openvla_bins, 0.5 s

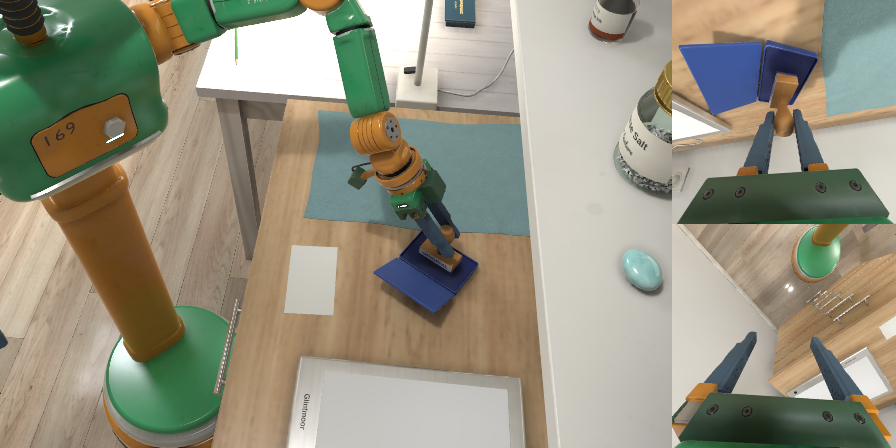R -390 141 663, -1 59 81, 78 -50 38, 80. L 173 26 998, 53 64 56, 33 -76 56, 26. Camera 892, 1 -59 -81

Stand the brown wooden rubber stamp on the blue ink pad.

128 128 128 128 128 128 255 127 130 135 128 128 128 58
